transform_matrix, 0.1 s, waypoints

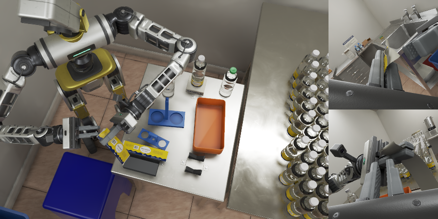R 459 -90 355, 48 83 28, 87 -42 -27, 12. L 510 -81 362, 35 -94 0, -60 -22 -77, 2. Base. Camera 931 -81 1393, -37 21 -90, 49 87 0
right matrix: 0.105 0.869 0.483 0.459 -0.373 -0.416 0.829 -0.090 0.922 -0.267 0.281 0.355; gripper: 0.012
left matrix: -0.722 -0.597 0.349 0.510 -0.267 -0.224 -0.937 -0.081 0.638 -0.770 0.002 0.362; gripper: 0.002
base: 0.000 0.000 0.000

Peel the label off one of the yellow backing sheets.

right matrix: 0.109 0.865 0.490 0.460 -0.372 -0.422 0.827 -0.090 0.922 -0.272 0.275 0.355
left matrix: -0.718 -0.602 0.349 0.510 -0.268 -0.224 -0.937 -0.081 0.642 -0.767 0.000 0.362; gripper: 0.000
